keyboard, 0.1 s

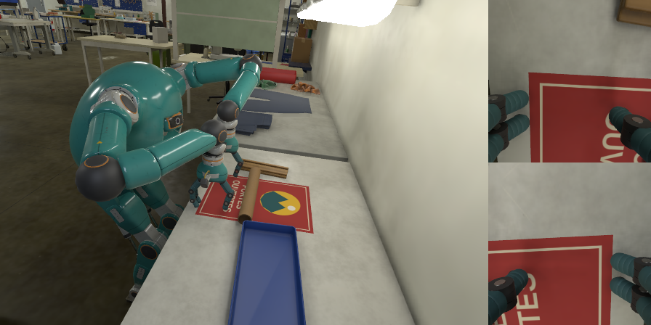R -59 526 696, 0 100 -1, -99 0 15, 71, tips 0 -45 146, 12 43 146, -12 43 146. L -31 525 893, 0 100 0, 99 0 -15, 69, tips 0 43 146, 12 -43 147, -12 -43 147. Base. Camera 554, 4 47 88, 100 -8 0

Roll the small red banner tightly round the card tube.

R> a1 f3 x7 thumb 0 2 0 index 0 -1 0 middle 0 -1 0 L> f3 x8 thumb 0 -1 0 index 0 1 0 middle 0 1 0
